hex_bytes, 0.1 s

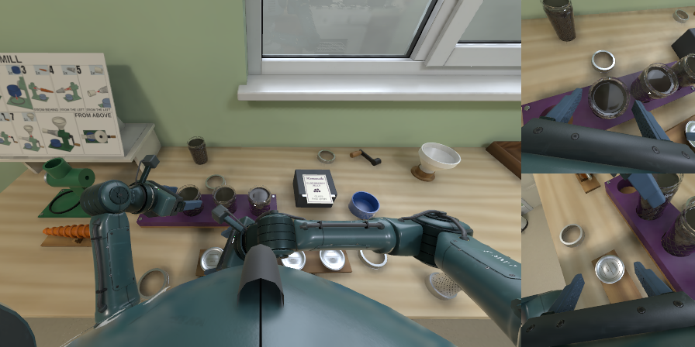R -100 477 187, -60 78 17, 27 0 96, 86. L -217 460 338, 34 75 57, 86 -1 -51, 86. Base. Head 0 47. Camera 563, 0 73 68, 100 0 0

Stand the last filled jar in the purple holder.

8008008008008008003898297CF76383580E7D137A800800800800800
